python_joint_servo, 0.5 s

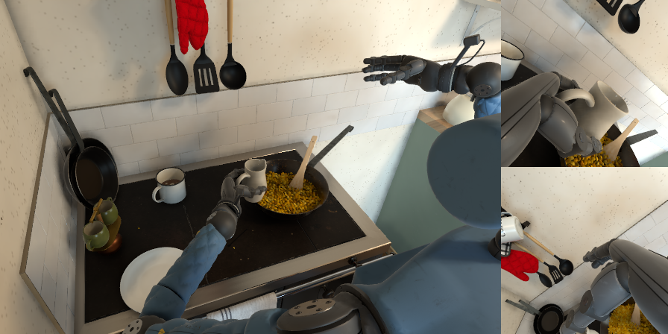R joints 65 40 -18 123 60 -75 109, 514 -152 492, 30 93 -20, 94 -33 -9, 96, tips 17 -13 122, 29 106 124, 6 107 125, -18 107 121. L joints 44 47 -56 104 14 -20 127, 591 121 160, 32 -92 -25, -94 -33 2, 64, tips 16 -8 123, 27 -85 125, 6 -90 124, -16 -86 121. Torso joints 388. Camera -94 414 803, 73 -30 -62, -36 -93 3
right.servo_j([1.139, 0.693, -0.311, 2.139, 1.040, -1.314, 1.902])
right.gripper.move(0.096)
right.move_thumb(0.017, -0.013, 0.122)
right.move_index(0.029, 0.106, 0.124)
right.move_middle(0.006, 0.107, 0.125)
right.move_ring(-0.018, 0.107, 0.121)
left.servo_j([0.762, 0.813, -0.970, 1.821, 0.240, -0.345, 2.217])
left.gripper.move(0.064)
left.move_thumb(0.016, -0.008, 0.123)
left.move_index(0.027, -0.085, 0.125)
left.move_middle(0.006, -0.090, 0.124)
left.move_ring(-0.016, -0.086, 0.121)
torso.move(0.388)

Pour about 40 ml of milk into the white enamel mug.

left.servo_j([1.019, 0.839, -1.178, 1.900, 0.469, -0.660, 2.033])
left.gripper.move(0.049)
left.move_thumb(0.020, -0.049, 0.115)
left.move_index(0.025, -0.063, 0.122)
left.move_middle(0.006, -0.075, 0.122)
left.move_ring(-0.016, -0.081, 0.120)
